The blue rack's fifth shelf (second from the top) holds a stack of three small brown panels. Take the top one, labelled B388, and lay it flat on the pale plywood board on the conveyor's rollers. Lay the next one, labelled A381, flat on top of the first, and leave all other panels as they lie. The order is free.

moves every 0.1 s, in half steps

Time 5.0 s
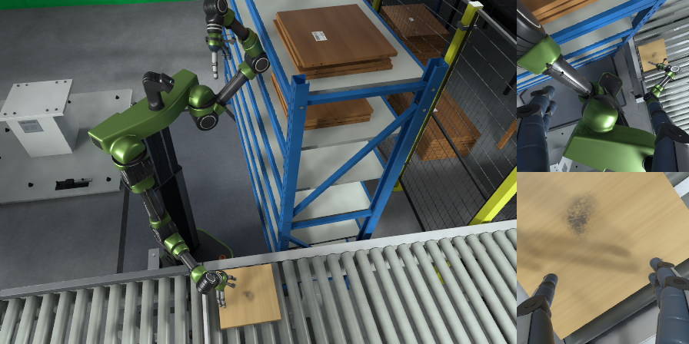C550 R462954433527596492463503407126t500425646i512574647m488574647e384891486 L460725589513599497475500403126t500575645i512426647m488426647e498743629

R498502500t500501500i500499500m500499500 L496502502
R504488508500500498500t500509500i500491500m500491500
R515468521500500496500t500512500i500488500m500488500 L496502504500496500500
R526444538500498494500t500511500i500489500m500489500 L498502508500494500500
R533426550499498490500t500510499i500490499m500490499 L497502512500490500500
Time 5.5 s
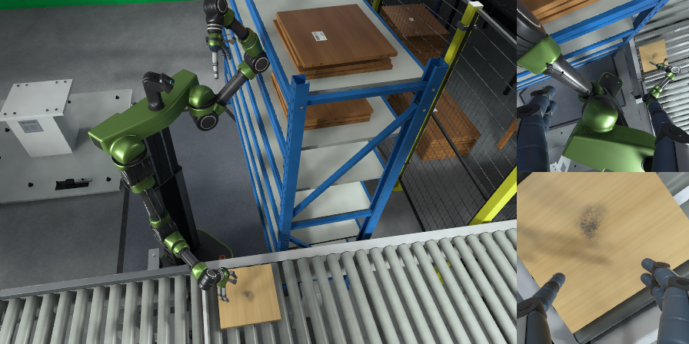C550 R465948437529595492464503407106t500437646i512561647m488561647e384891487 L461726590513599497477500403126t500575645i512426647m488426647e498743630

R540406563499498488500t500511500i500489500m500489500 L499502518500486500500
R545388575499496486500t500511500i500489500m500489500 L499502522500480500500
R549374581501496484500t500512500i500488500m500488500 L498502526500478500500
R547368587501496482500t500511500i500489500m500489500 L498502528498474500500
R547366587499496482500t500511500i500489500m500489500 L498502528498472500500
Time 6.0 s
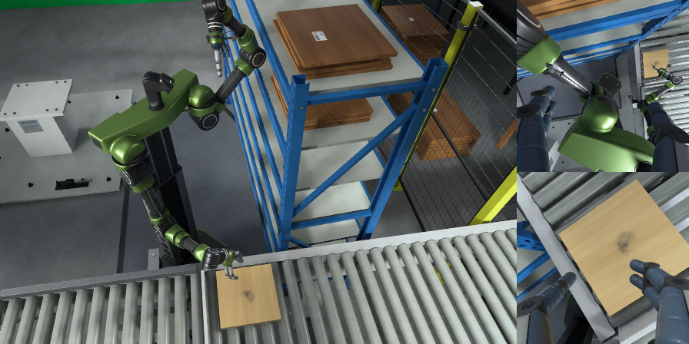C550 R476922453539592492466506406073t500454646i512544647m488544647e382893493 L462726595513599499492500400126t500575645i512426647m488426647e493743639

R545364589499494480500t500511500i500488500m500488500 L496502530500470500500
R543364589499494480500t500512500i500488500m500488500 L496502532500470500500
R541362589501494478500t500503500i500497500m500497500 L494500532500468500500
R539362589501494478500t500513497i500490498m500490498 L492500532500468500500
R537360588501492478500t500504499i500497499m500497499 L490502531500468500500
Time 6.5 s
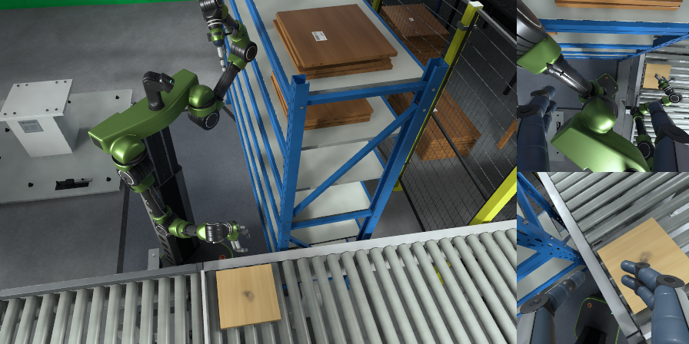C550 R485892472553585493471510405045t500469645i512531646m488531646e386892496 L461726602513599502515500401126t500575645i512426647m488426647e482744652

R535360590501492478500t500513497i500490498m500490498 L488502531500470500500
R531360590501492476500t500500501i500500501m500500501 L488502531500472500500
R529358588503492476500t500497501i500501501m500501501 L486502527500474500500
R527356586504490474500 L486502525500474500500
R525356586504490474500 L487502521498478500500
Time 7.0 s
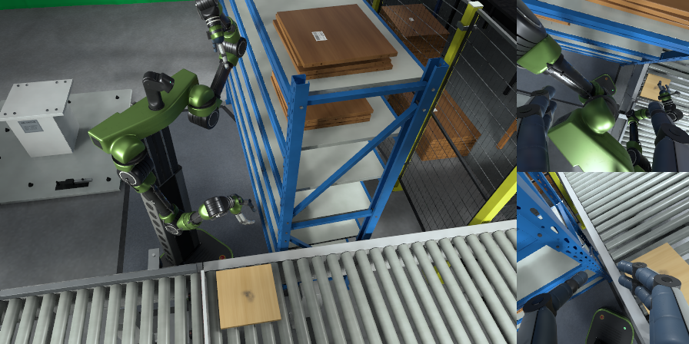C550 R493861491566575497479515403043t500469645i512530647m488530647e398889495 L460726608512599504535499406126t500575645i512426647m488426647e469744661

R523358586502490474500 L489502517498480500500
R523358586501490476500 L489502513500486500500
R521356585501488476500 L491502509500490500500
R521356587503488476500 L492500505500494500500
R519356587503488476500 L494500502
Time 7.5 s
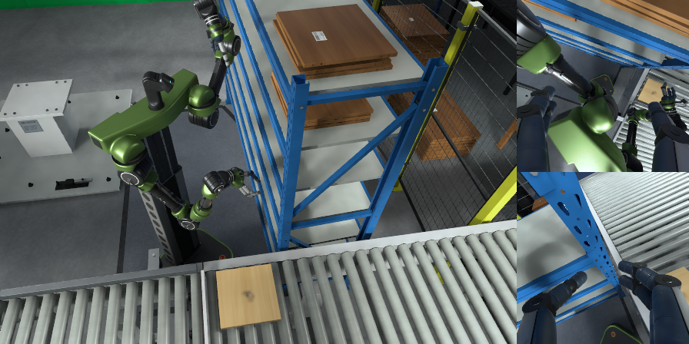C550 R499830510578562504489519402044t500469645i512530647m488530647e417880497 L459726611511599504543499410126t500575645i512426647m488426647e462745665

R519356587503488476500
R517354585501488478500
R517356585501488480500
R519356585501488480500
R525358588503488480500
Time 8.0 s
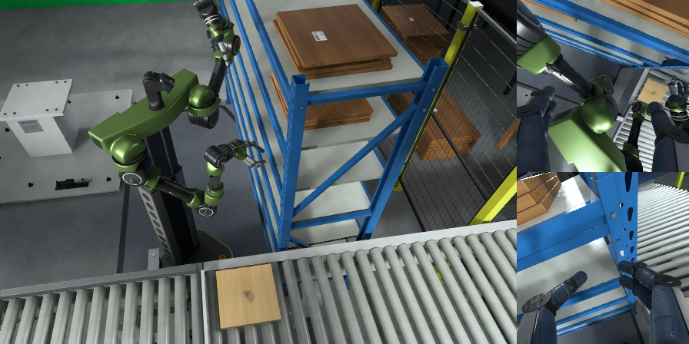C550 R504799529586550512501521402044t500469645i512530647m488530647e438862504 L459726611511599504544499410126t500575645i512426647m488426647e462744665

R531360590503488480500
R542368593505486480500
R558378594505486482500
R573394591503484484500
R585412583503486488500
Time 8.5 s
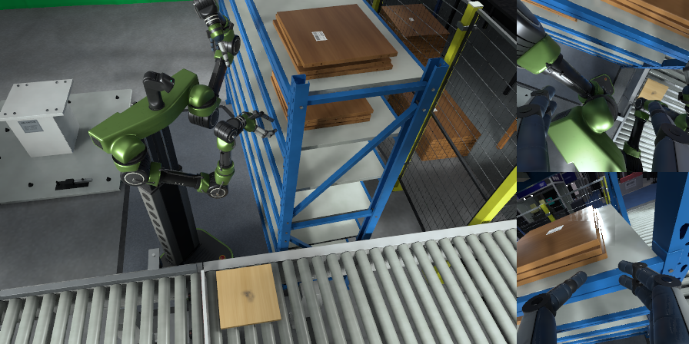C550 R517772549589539522514523404044t500469645i512530647m488530647e451841516 L459726611511599504544499410126t500575645i512426647m488426647e462744665

R592430574501486490500
R594446562500488492500
R591462550500490494500
R586474537500492496500
R577486527500492498500
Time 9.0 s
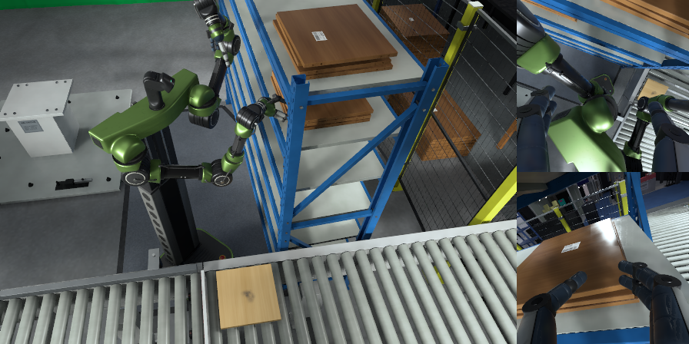C550 R537762562589536529522522405044t500469645i512530647m488530647e456826522 L459726611511599504544499410126t500575645i512426647m488426647e462744665

R565494518
R551500511
R540500506500498500500
R526502504
hold
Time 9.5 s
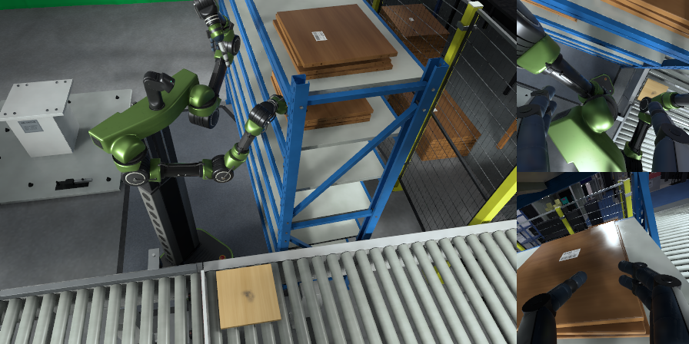C550 R547761564588536531524522406044t500469645i512530647m488530647e457819522 L459726611511599504544499410126t500575645i512426647m488426647e461744665

hold
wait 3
L494502500
R492500500 L490502499
hold
R490500499 L490502499
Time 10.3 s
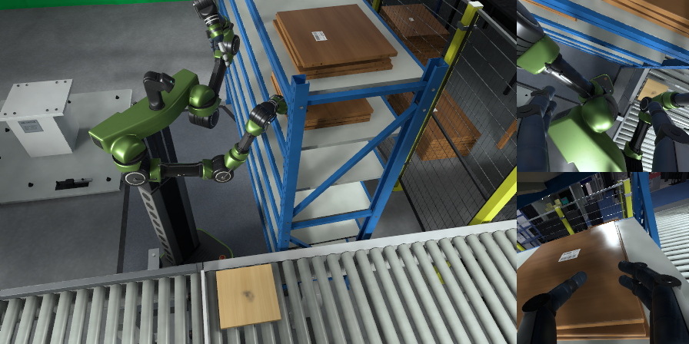C550 R548761564588536531524522406044t500469645i512530647m488530647e457819522 L459726611511599504544499410126t500575645i512426647m488426647e460744666

hold
hold
hold
hold
R496502498
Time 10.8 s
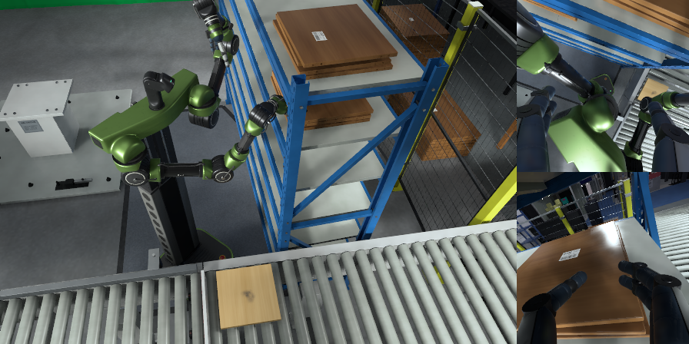C550 R547761564588536531524522406044t500469645i512530647m488530647e457819522 L458726611511599504544499410126t500575645i512426647m488426647e460744666

R496506498
R494510498
R494514498
R494514498
R494514496
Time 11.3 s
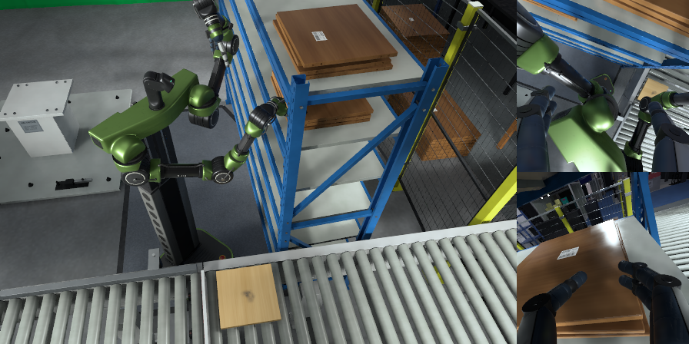C550 R547763564588536531524522406044t500469645i512530647m488530647e457821522 L458726611511599504544499410126t500575645i512426647m488426647e460744666

R494514496
R494516498
R494514498
R494512500
R494510500
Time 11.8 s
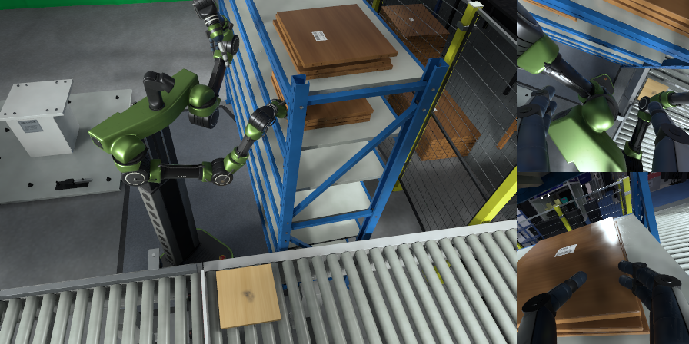C550 R547766563588536531524522406044t500469645i512530647m488530647e456823522 L458726611511599504544499410126t500575645i512426647m488426647e460744666

R496512500
R496512500
R496512500
R496500500m500501500
hold
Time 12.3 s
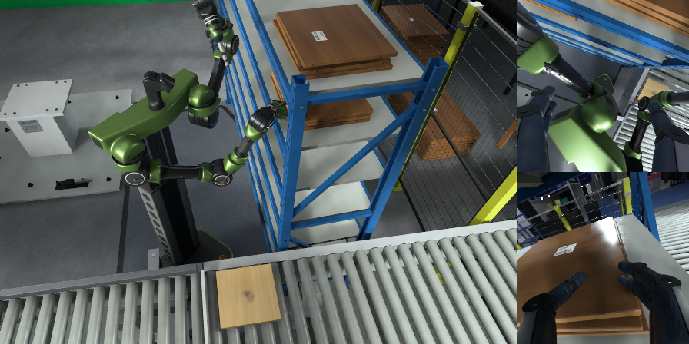C550 R547767563588536531524522405044t500469645i512530647m488529646e456824522 L458726611511599504544499410126t500575645i512426647m488426647e460744666

Rm500502500
hold
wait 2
R498496496507504510500m500502501
R502492492515510521500
R507488486520514531500
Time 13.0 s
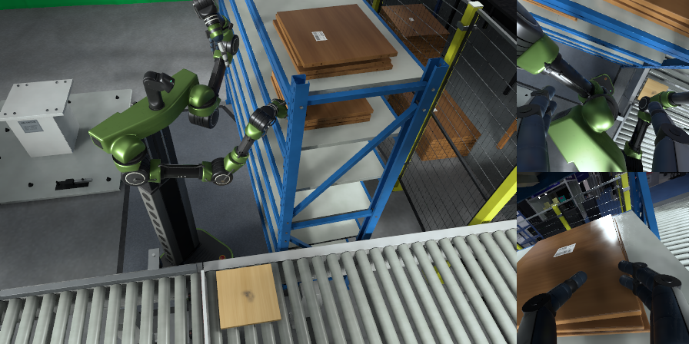C550 R547766563587540530521527406044t500469645i512530647m488531647e457822522 L458726611511599504544499410126t500575645i512426647m488426647e460744666

R509486483522514533500
R511488477520514531500m500499500
R512490469516512525500
R512500463511508517500
R508510464
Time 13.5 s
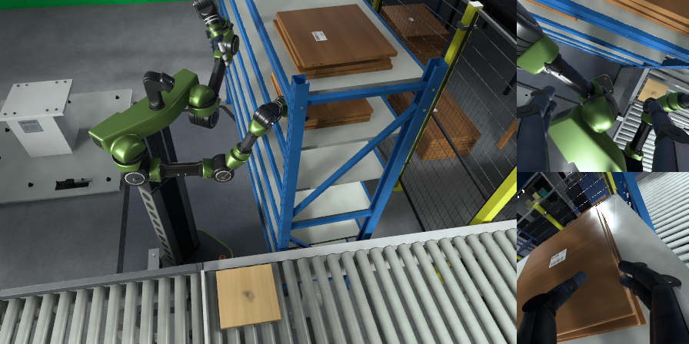C550 R551765558579553529505542409044t500469645i512530647m488531647e458814519 L458726611511599504544499410126t500575645i512426647m488426647e460744666

R503520482
R496524506
R489520521500500500500
R480512525502500502500
R474504526504502502500
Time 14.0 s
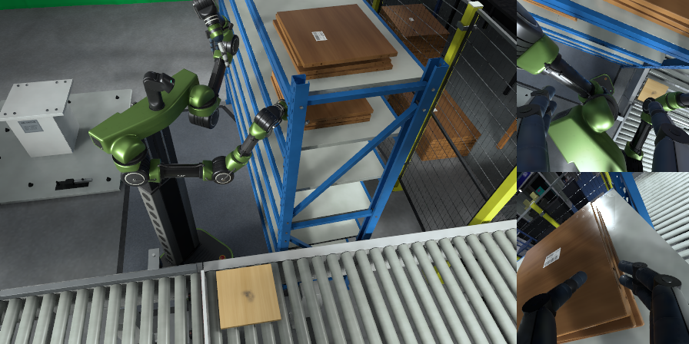C550 R551768558579554529504543410044t500469645i512530647m488531647e458817519 L458726611511599504544499410126t500575645i512426647m488426647e460744666

R468500524508502504500
R460498530510502507500m500497499
R456498535513502509500
R451498543515502513500m500492498
R451496545517502515500m500491498
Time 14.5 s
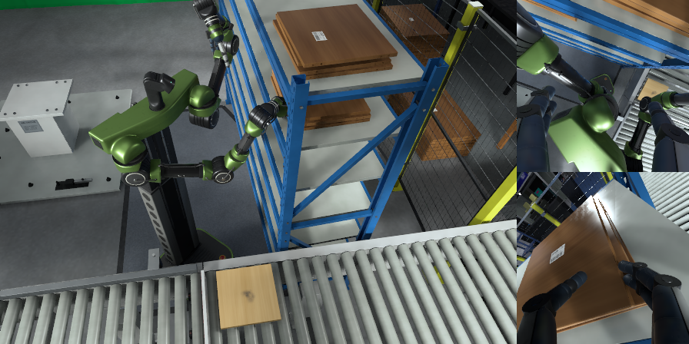C550 R544768563577556532500549413047t500469645i512530647m488536647e457820523 L458726610511599504544499410126t500575645i512426647m488426647e460744666

R453496549519502519500m500490498
R457496547519504519500m500490498
R461496548517506521500m500489498
R463498548517506523500m500490499
R465498550517506523500
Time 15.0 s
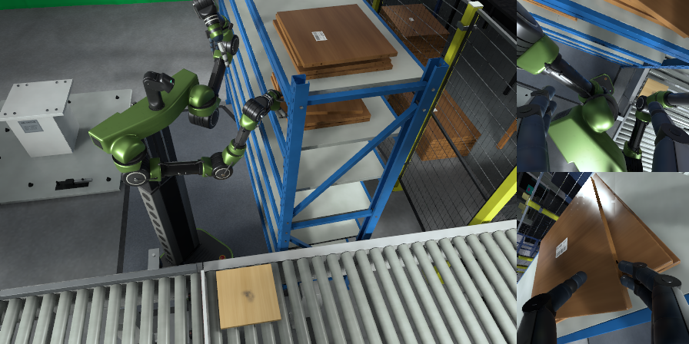C550 R536768573569563537489559420045t500469645i512530647m488531646e456820529 L458726610511599504544499410126t500575645i512426647m488426647e460744666

R467498552518508525500m500491499
R466498556520508527500
R467498552520510527500
R460500530517508521500m500493499
R454504501515506513500
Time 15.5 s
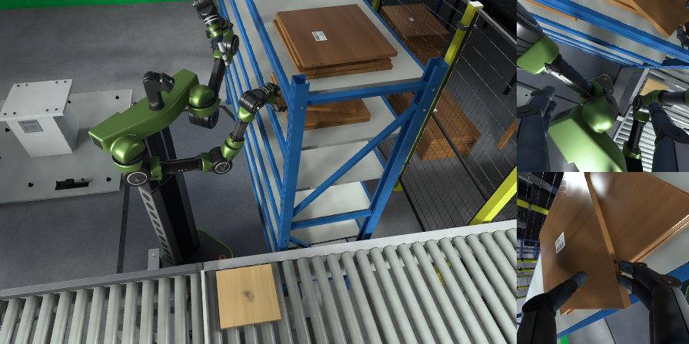C550 R529768583559569541473565429043t500469645i512530647m488528646e454818535 L458726611511599504544499410126t500575645i512426647m488426647e460744666

R449508485517506511500m500496500
R447512479521508513500
R451516485525510516500m500503501
R454522497527510516500m500506501
R459530514523508513500
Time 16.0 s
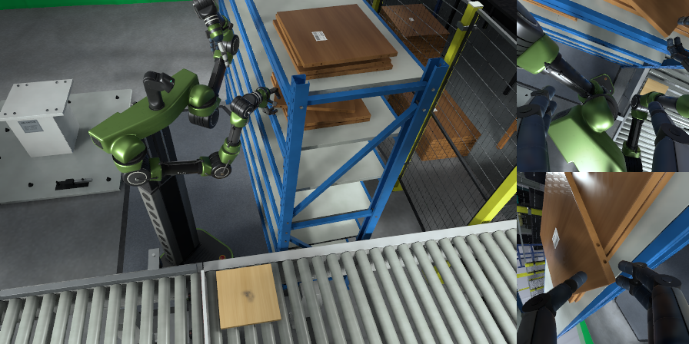C550 R520770580555568549462572442042t500469645i512530647m488526646e453826534 L458726610511599504544499410126t500575645i512426647m488426647e460744666

R464532524515506509500m500504500
R475524520
R485514511
hold
hold
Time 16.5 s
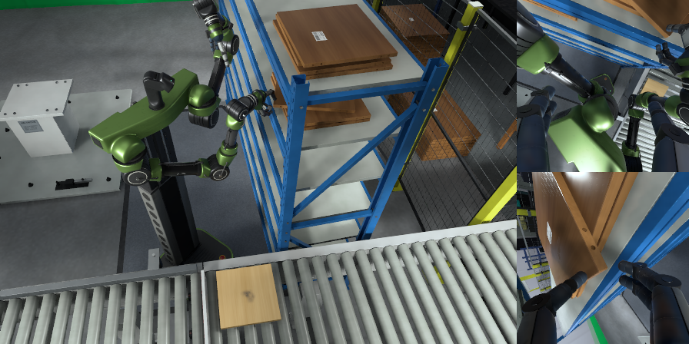C550 R515774584554566552458574448044t500469645i512530647m488530647e450832536 L458726611511599504544499410126t500575645i512426647m488426647e460744666

R496502498
hold
R502500504
R515500513500498500500
R525500522
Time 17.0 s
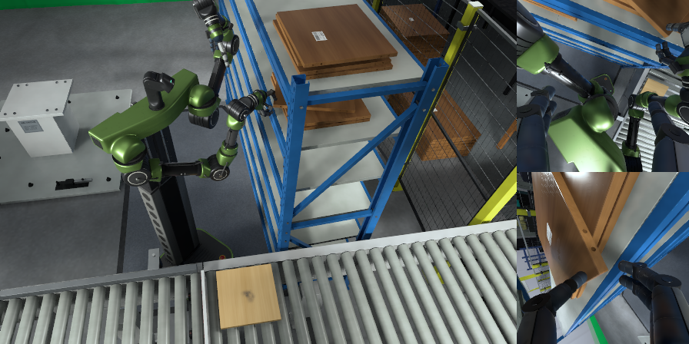C550 R517775584553567552458574448044t500469645i512530647m488530647e450832536 L458726610511599504544499410126t500575645i512426647m488426647e460744666

R531500524500496500500
R529500522
R527500520
R523500517
R519500517
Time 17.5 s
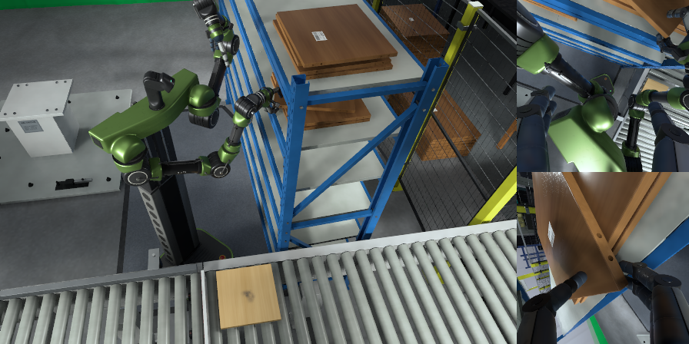C550 R524775589552567553458574447044t500469645i512530647m488530647e451828538 L458726611511599504544499410126t500575645i512426647m488426647e460744666

R515500517
R513500515
R509500511
hold
hold
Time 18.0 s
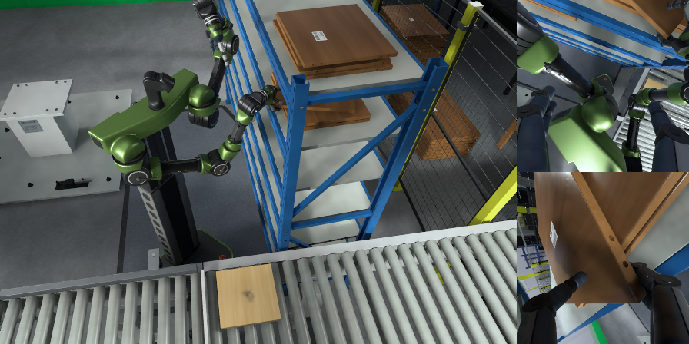C550 R527774592552567553459574447044t500469645i512530647m488531647e451826539 L458726611511599504544499410126t500575645i512426647m488426647e460744666

hold
Rt500504500i500495500
hold
Rt500504500i500495500
Rt500504500i500501500
Rt500504500
Rt500504500
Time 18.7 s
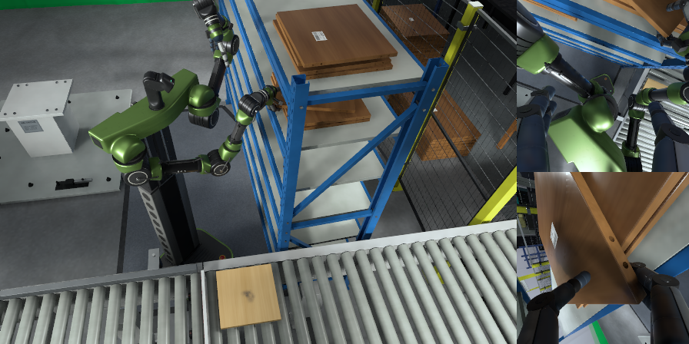C550 R527774592552567553459574448038t500475645i512529647m488531647e451827539 L458726611511599504544499410126t500575645i512426647m488426647e460744666

Rt500504500
R496500500t500504500
Rt500504500
Rt500504500
Rt500503499i500496499m500497499
Rt500512495i500488497m500488498
Rt500521490i500481494m500481495
Rt500517493i500485496m500485497
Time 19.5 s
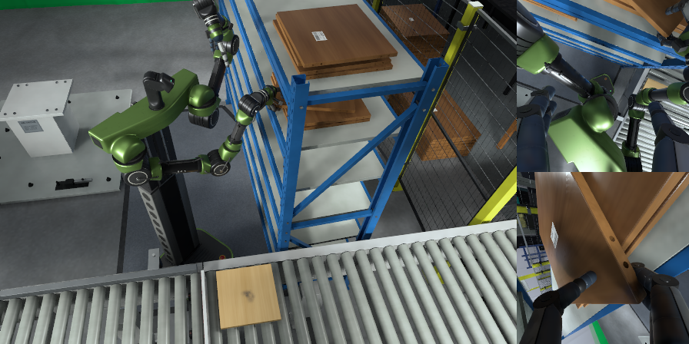C550 R527774592553566553459575448025t500483643i512525645m488527645e451827539 L458726611511599504544499410126t500575645i512426647m488426647e460744666

Rt500515494i500487497m500487497
Rt500517493i500485497m500487498
Rt500519491i500483495m500486496
hold
Rm500487497
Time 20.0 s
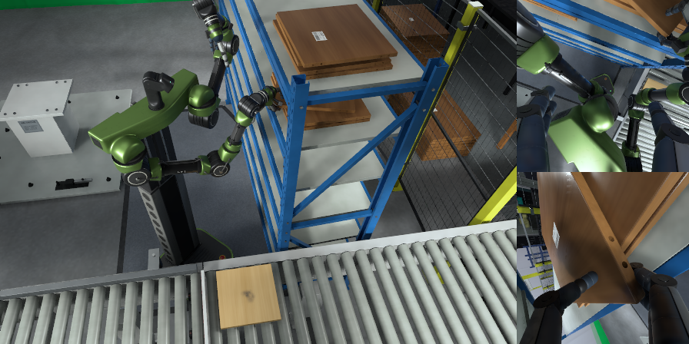C550 R527774592553565554460576449022t500485642i512524645m488524644e451828538 L458726610511599504544499410126t500575645i512426647m488426647e460744666

hold
R498500500
R494494494496498504500
R493486486
R488482469496496502500
R479478453496492502500
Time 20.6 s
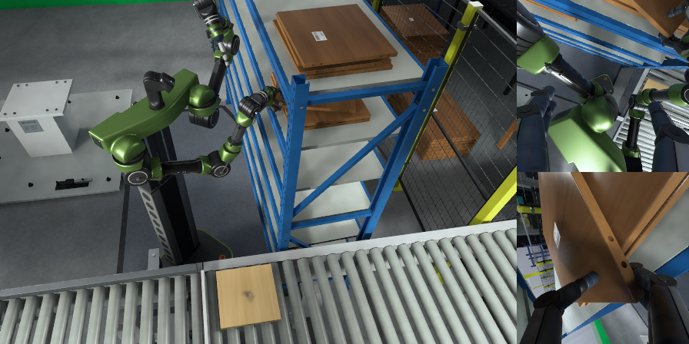C550 R527773591553564555460577449020t500486642i512523645m488523645e451828537 L459726611511599504544499410126t500575645i512426647m488426647e460744666

R470480432496490502500t500516493
R463482418496488500500
R460488407498484500500
R460492401498484500500
R462492399498482500500t500513495i500482494m500487496
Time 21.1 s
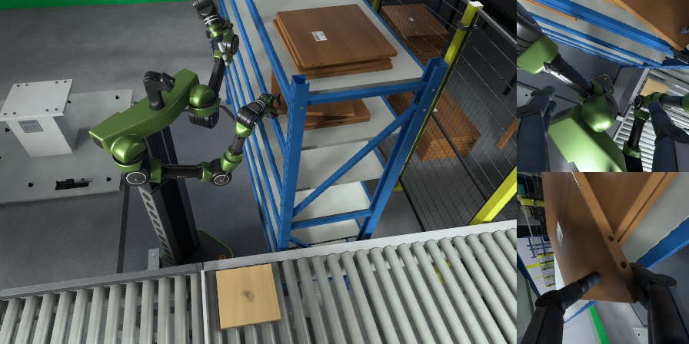C550 R522771575549562561466578447017t500489641i512524646m488524645e454830524 L458726610511599504544499410126t500575645i512426647m488426647e460744666

R462492399498482500500
R462494401498482500500
R462494403498484500500
R462496407498484500500
R465496414498484500500
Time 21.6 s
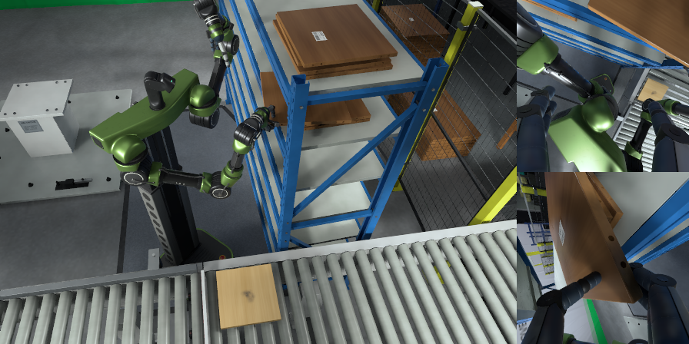C550 R516771555543561567474579445016t500490641i512524646m488524645e455832507 L459726611511599504544499410126t500575645i512426647m488426647e460744666

R469498422500486500500
R472500428500488500500t500510496i500481493m500486495
R476502438500490500500
R479504447498490500500
R481508457498490500500
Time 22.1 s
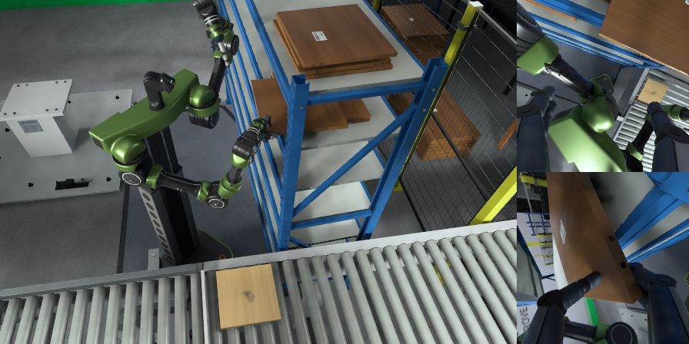C550 R511772540538559571479581445016t500490641i512524646m488523645e454833495 L459726611511599504544499410126t500575645i512426647m488426647e460744666

R482510467
R485508477
hold
hold
Rt500509497i500480492m500485495
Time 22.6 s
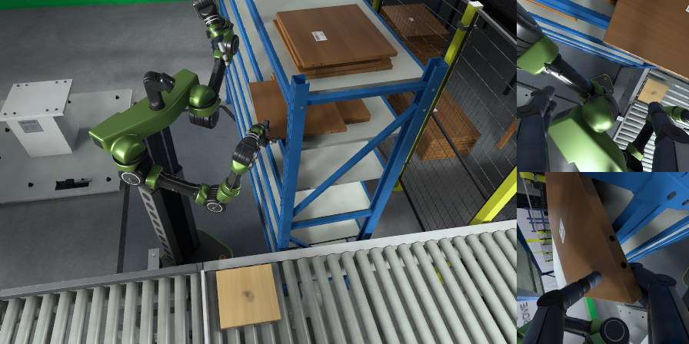C550 R510773536536558573480581445016t500490641i512524646m488523645e452835492 L459726611511599504544499410126t500575645i512426647m488426647e459744666

hold
hold
R492506498t500505499i500490497m500493498
R494510500t500501500i500500501m500501500
R494510500t500499500i500501500m500502500
R492508498t500498500i500503500m500503500
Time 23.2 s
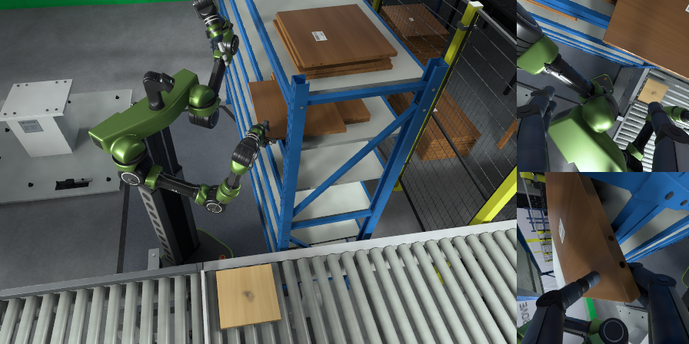C550 R509774536536559573481581444020t500487642i512525646m488525645e452835491 L458726610511599504544499410126t500575645i512426647m488426647e460744666

R485508485t500497499i500504499m500504500
R478508473t500489501i500507500m500507501
R470506460t500484502i500504500m500504501
R465504456t500483503i500501501m500501501
R463502454t500490502
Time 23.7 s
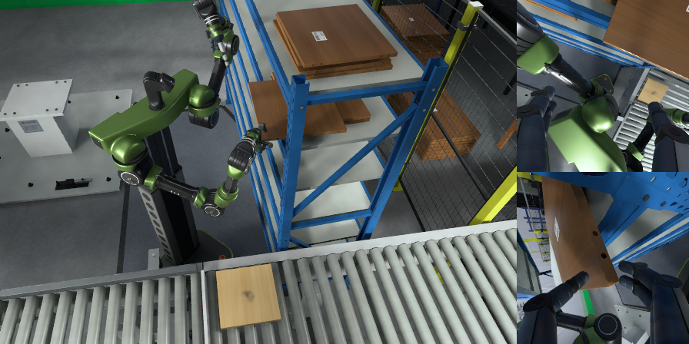C550 R505775529535560572480580443043t500469645i512530646m488530646e451836487 L458726611511599504544499410126t500575645i512426647m488426647e460744666

R460500459496500496500t500497501m500499500
R457502483481502477500
R451504515463506458500i500500499m500501500
R454508537447508443500
R459512548442510436500i500501500
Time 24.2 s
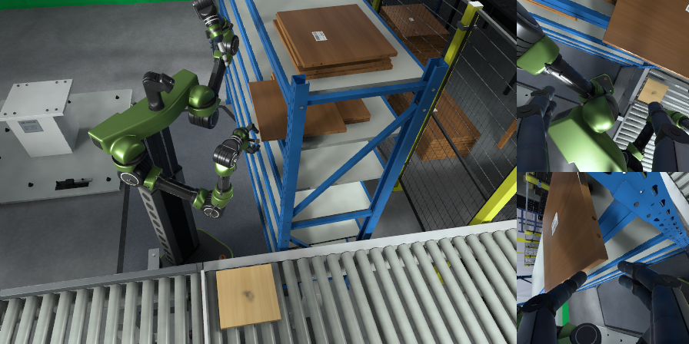C550 R497776529553563557497569427044t500469645i512529646m488530646e450838487 L458726610511599504544499410126t500575645i512426647m488426647e460745666

R467516550442508436500
R473520550442508436500
R477518549442506436500
R479518551442506434500
R481516551440506434500
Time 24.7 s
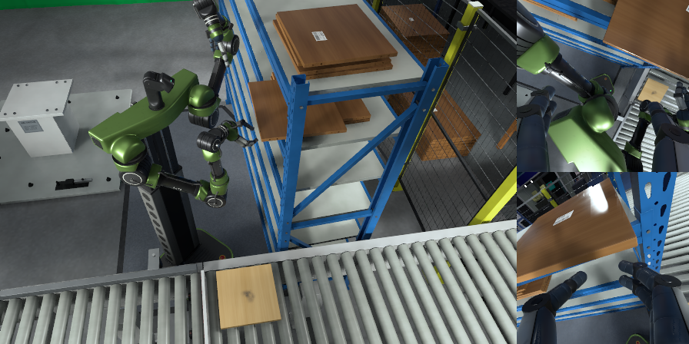C550 R493779539583547528516528405044t500469645i512530647m488530646e450843504 L458726611511599504544499410126t500575645i512426647m488426647e460744666

R483514555440508434500
R481512555440506436500
R479512555438506438500
R477508553435506442500
R475504551433508444500
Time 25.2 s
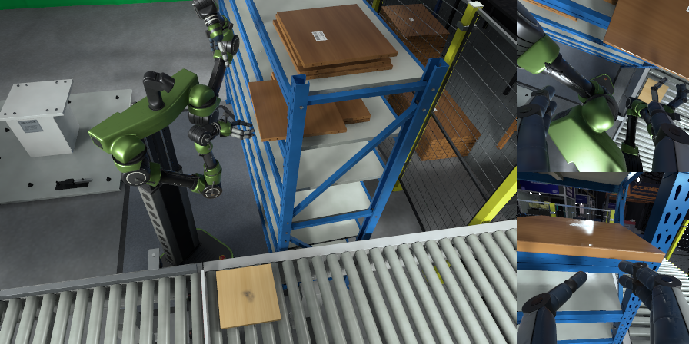C550 R490781551599513510513475404044t500469645i512530647m488530646e441855526 L458726611511599504544499410126t500575645i512426647m488426647e460744666

R473500546429508446500
R475496547427508449500
R481494545425508453500
R491490546422508459500
R505490544420506465500
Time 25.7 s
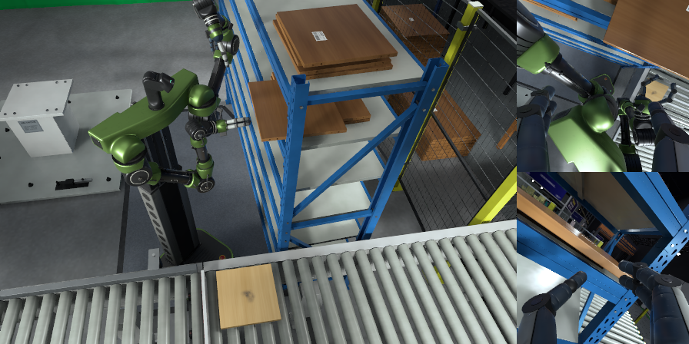C550 R487778560598481507491428431044t500469645i512530647m488530646e428863542 L458726611511599504544499410126t500575645i512426647m488426647e461744666

R519488545418504471500
R541488549419504479500
R561488552427506485500
R575490551440506492500
R577492547454506497500
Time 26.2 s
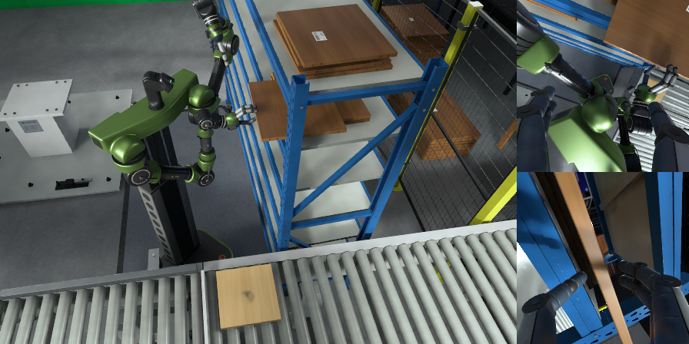C550 R499776571595475516478405478044t500469645i512530647m488530646e428859549 L458726611511599504544499410126t500575645i512426647m488426647e461744666

R572494540468506500500
R564494532478506501500
R555498525484506501500
R545498521488504501500
R535500516492504502500
